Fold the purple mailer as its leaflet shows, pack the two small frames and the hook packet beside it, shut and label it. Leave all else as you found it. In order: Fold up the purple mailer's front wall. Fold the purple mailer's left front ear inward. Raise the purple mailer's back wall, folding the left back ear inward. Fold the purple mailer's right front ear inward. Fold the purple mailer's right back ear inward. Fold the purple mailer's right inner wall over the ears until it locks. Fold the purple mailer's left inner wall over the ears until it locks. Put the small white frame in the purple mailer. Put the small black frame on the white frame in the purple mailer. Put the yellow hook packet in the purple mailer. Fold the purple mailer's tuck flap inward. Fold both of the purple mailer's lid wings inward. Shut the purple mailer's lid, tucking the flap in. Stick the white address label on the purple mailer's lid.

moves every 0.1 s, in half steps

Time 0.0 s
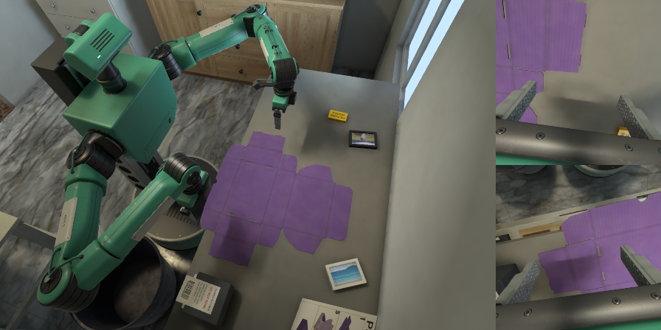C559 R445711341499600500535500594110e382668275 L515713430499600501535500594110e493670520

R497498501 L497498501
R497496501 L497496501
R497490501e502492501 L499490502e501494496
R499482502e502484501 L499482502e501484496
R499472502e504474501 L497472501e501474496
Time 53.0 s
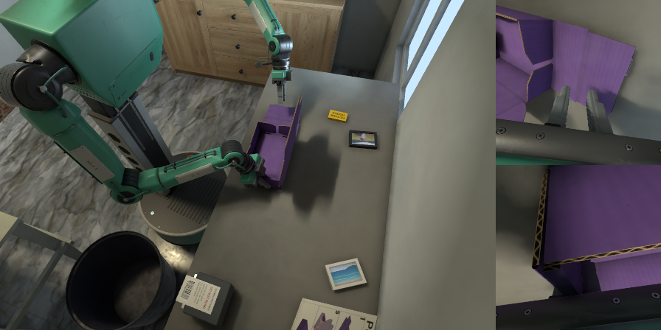C559 R499743373553584489530494595009e381707358 L516725461497583445528554580014e474642564

R497502497508500496500 L521536580475508528500
R497502497508500496500 L521544569476508524487
R497502497508500496500 L516558551481506519500
L511566533488504513500
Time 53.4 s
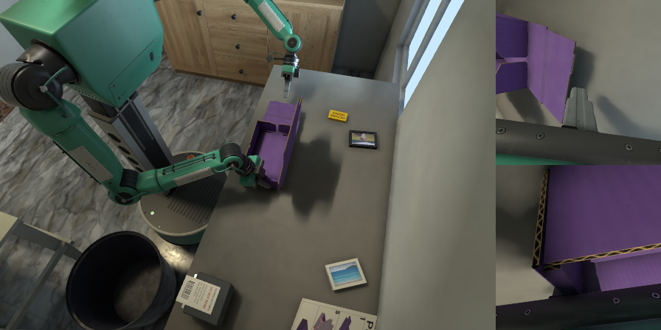C559 R499743373554584493530489595009e379707357 L521736474481572433521570569000e471646565

L503556511
L498538499
L497518497
hold
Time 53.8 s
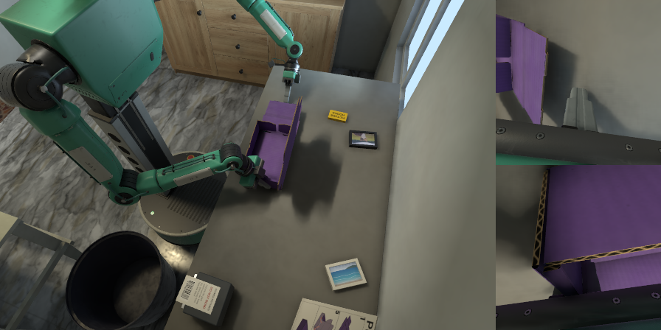C559 R499743373554584493530489595009e379707357 L521743475480571432520571568000e471653561

hold
L498498499500500500500
hold
L497498497
L499496491
L501496484500502500500
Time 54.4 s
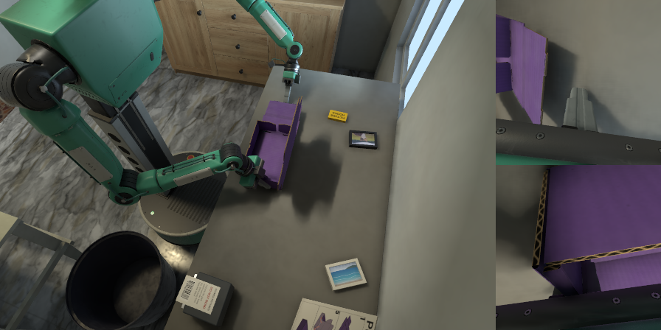C559 R499743373554584493530489595009e379707357 L521743475480571432520571568000e471653561

L499496468
L494496458
R498502499499500497500 L488492457
R498502499494500498500 L487488462
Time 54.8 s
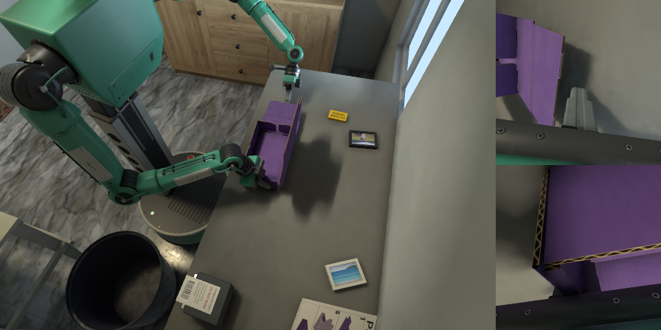C559 R499743373554584493530489595009e379707357 L521743468479571432521571568000e473655558

R498502499492498500500 L488482471
R498502499489500501500 L493474477e509488499
R497502501489500501500 L494466479
R499502502489500501500 L491460476
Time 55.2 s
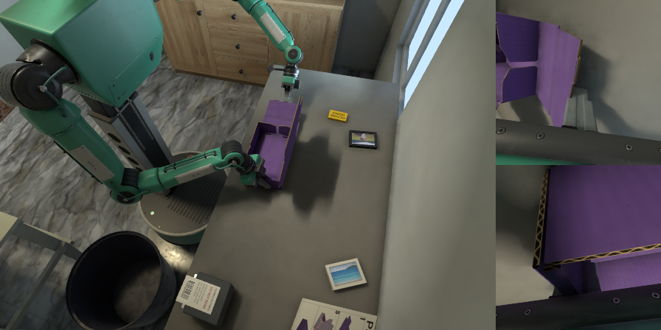C559 R499743373552584488530495595009e381707358 L519739463479571432521571568000e474653558

R497502501492500500500 L488456471
R497502501494500498500 L489456469498500499514
L487462467
L488468465496500501529
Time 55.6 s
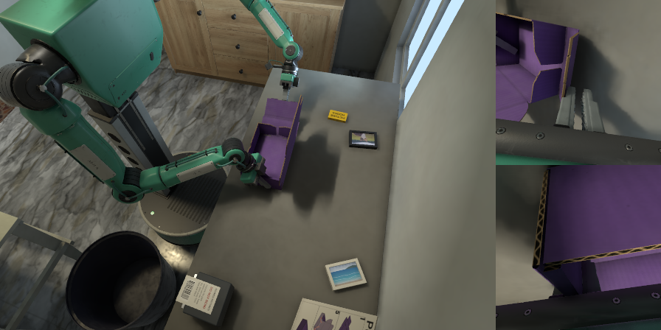C559 R499743373551585484530500596009e382707359 L517730456479570432521571567014e475650559

L487474460
L485480460495500503516
L484488457493502502500
L484496455491500501515
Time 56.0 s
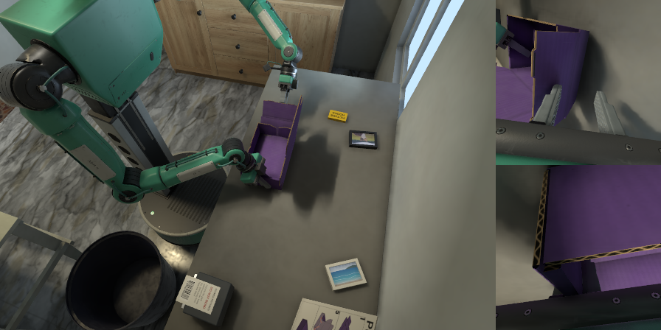C559 R499743373551585484529500596009e382707359 L515726448478567429520574564045e476652557

L485504454491500501500
L484508451491498501510
L486508450494496498500e509522478
L489502448498492493494
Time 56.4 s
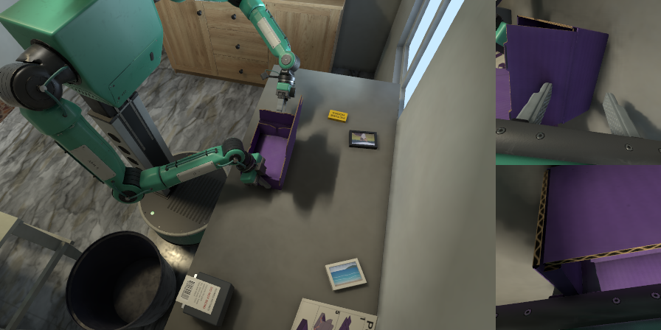C559 R499743373551585484529500596009e382707359 L512727439478563425518578560070e477658553

L494498452502486486500
L497498455505482483492
L499500462511482478500
L504502468516484476500
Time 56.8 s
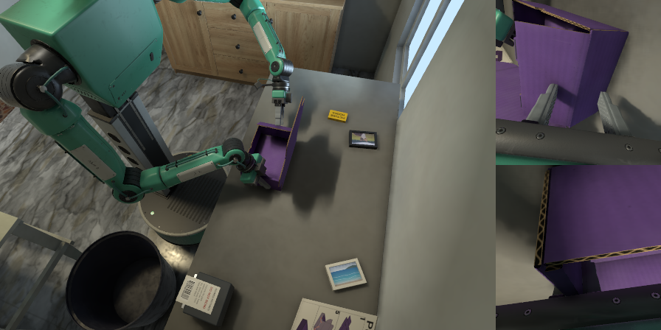C559 R499743372550585483531501595009e382707359 L512727430494568426520573565055e480657550

L503504476522486475500
L505506485528488477497
L507508492530488476500
L508512494531488474497
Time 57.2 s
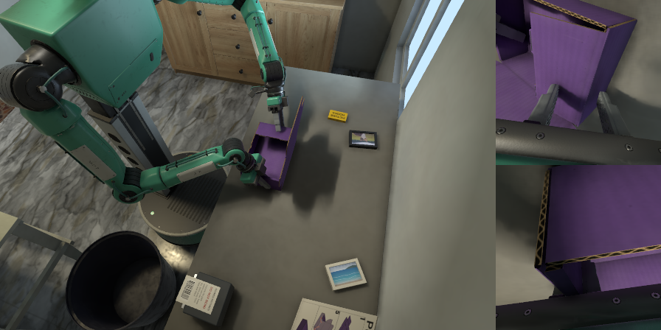C559 R499743373550585484530501595009e382707359 L512728426510578438525559577052e482660546

L509514497533490475500
L511514497533492475496
L511514499532492472500
L510516501528492471491e507528458
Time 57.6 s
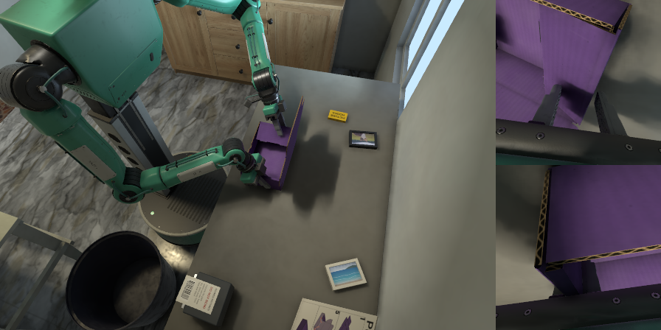C559 R499743373550585484530500595009e382707359 L515732425531586460529532590046e483667538

L511520504525494472500
L511526504525496474496
L508532507524496478497
L506532508521498486500
